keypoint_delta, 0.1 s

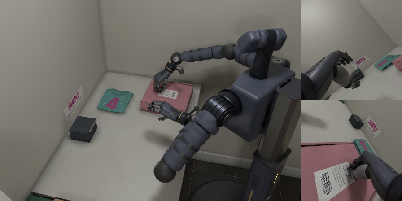R 65 1185 1548, 0 100 0, -92 0 -40, 0, tips 14 44 123, 21 50 125, 4 49 125, -12 51 121, -28 53 109. L 28 1074 1219, -69 62 38, 55 79 -29, 70, tips 15 -4 125, 21 -89 125, 4 -89 125, -12 -89 122, -27 -91 108. Base. Camera 1264, 0 63 77, 100 0 0

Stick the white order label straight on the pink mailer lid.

R506497499500500500500500500t504514494i499491496m500496498r500501500 L500500500497497502502504499t500499500i500500500m500500500r500500500 B500500500
